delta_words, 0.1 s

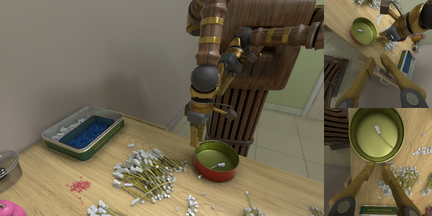R 108 358 411, -1 100 -1, -57 -1 -82, 20. L 194 236 535, -46 73 -50, -68 -65 -33, 14. Camera 1204, -1 50 87, 100 1 0

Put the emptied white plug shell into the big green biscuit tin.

R left 46 up 5 away 13 tipnear 1 cw 23 L right 0
